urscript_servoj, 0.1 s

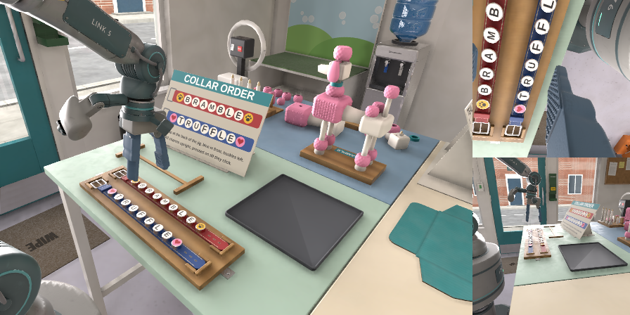R joints -17 2 122 4 65 -76, 354 114 972, -18 0 -98, -98 -1 18, 68. Torso joints 67. Base. Camera 44 -446 1370, 66 56 -50, 66 -75 4
servoj([-0.2969, 0.0409, 2.1370, 0.0622, 1.1400, -1.3189])
rq_move(62)
set_torso([0.067])
set_base([0.000, 0.000, 0.0000])

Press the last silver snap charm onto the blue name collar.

servoj([-0.2847, 0.0740, 2.0939, 0.0599, 1.1602, -1.3289])
rq_move(42)
set_base([0.000, 0.000, 0.0002])
